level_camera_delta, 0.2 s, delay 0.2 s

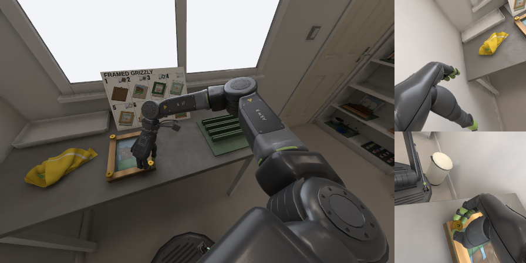R -166 492 297, 1 100 1, -40 1 -92, 17, tips 15 31 124, 24 62 125, 6 63 125, -10 43 56, -22 42 51. L -480 193 -115, 0 100 0, 59 0 -81, 96, tips 15 12 123, 21 -106 124, 4 -106 125, -13 -107 122, -28 -104 102. Base. Head -36 41. Camera 541, 4 71 71, 100 -6 0

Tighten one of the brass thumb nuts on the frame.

R500500500500572501485t501511497i498493497m500493497r500500500l500500500 L500500500500500500500 B500500500
